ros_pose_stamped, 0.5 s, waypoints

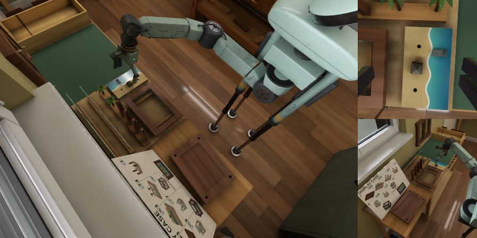R 669 -501 110, 34 6 -94, 8 -100 -4, 120. Base. Camera 878 69 894, -30 -27 -91, -76 64 7
pose: {position: {x: 0.6687, y: -0.5014, z: 0.1101}, orientation: {x: -0.984, y: -0.034, z: -0.173, w: 0.026}}
gripper: {position: 0.1199}
base: {forward: 0.0000, left: 0.0000, turn_left: 0.000}

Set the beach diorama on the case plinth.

pose: {position: {x: 0.6702, y: -0.5152, z: 0.1018}, orientation: {x: -0.984, y: -0.020, z: -0.174, w: 0.004}}
base: {forward: 0.0000, left: 0.0001, turn_left: 0.000}
